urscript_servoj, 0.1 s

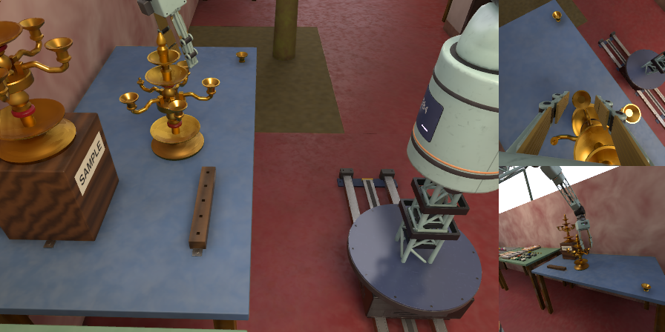R joints 7 51 88 -16 52 -45, 842 -171 256, -17 -19 -97, -75 66 0, 68. Torso joints 217. Base. Camera 595 912 784, 3 -74 -67, -100 -4 0
servoj([0.1207, 0.8825, 1.5306, -0.2745, 0.8989, -0.7783])
rq_move(156)
set_torso([0.217])
set_base([0.000, 0.000, 0.0000])

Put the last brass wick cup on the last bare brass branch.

servoj([0.1470, 0.8642, 1.5317, -0.2513, 0.9134, -0.7841])
set_base([0.000, 0.000, 0.0001])
